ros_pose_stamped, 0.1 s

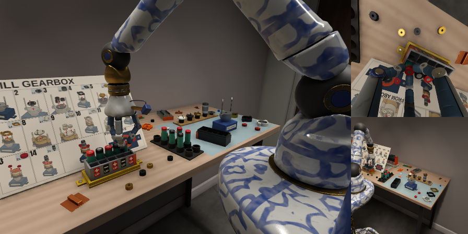R 444 295 82, 1 -1 -100, -6 100 -1, 17, tips 0 -17 146, 14 8 145, -13 7 145. Base. Camera -84 436 332, 81 -50 -30, -52 -85 2
pose: {position: {x: 0.4441, y: 0.2954, z: 0.0815}, orientation: {x: -0.030, y: 1.000, z: -0.007, w: 0.003}}
gripper: {position: 0.0166}
thumb: {thumb_x: 0.0000, thumb_y: -0.0172, thumb_z: 0.1458}
index: {index_x: 0.0143, index_y: 0.0080, index_z: 0.1453}
middle: {middle_x: -0.0132, middle_y: 0.0074, middle_z: 0.1453}
base: {forward: 0.0000, left: 0.0000, turn_left: 0.000}

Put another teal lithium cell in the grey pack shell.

pose: {position: {x: 0.4442, y: 0.2955, z: 0.0820}, orientation: {x: -0.030, y: 1.000, z: -0.007, w: 0.004}}
gripper: {position: 0.0183}
thumb: {thumb_x: 0.0000, thumb_y: -0.0175, thumb_z: 0.1453}
index: {index_x: 0.0153, index_y: 0.0091, index_z: 0.1453}
middle: {middle_x: -0.0142, middle_y: 0.0084, middle_z: 0.1453}
base: {forward: -0.0002, left: 0.0001, turn_left: 0.000}
